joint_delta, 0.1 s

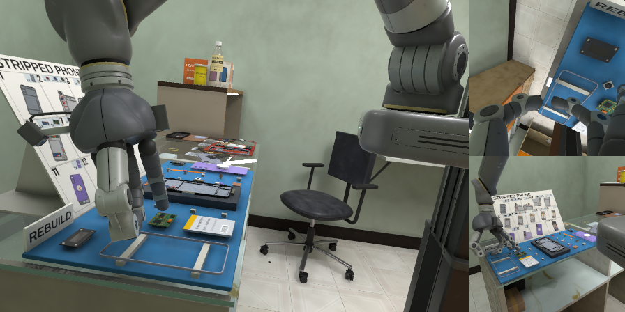R joints -58 51 -18 84 15 73 62, 416 476 60, -31 8 -95, 50 -84 -24, 14, tips 0 -20 158, 30 125 157, 0 18 160, -30 124 157. Torso joints 907. Base. Camera 192 749 240, 34 -92 -21, -93 -37 10

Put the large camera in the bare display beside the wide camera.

R468484453546548440578499t500500500i500499501m500500500r500500500 B500500500
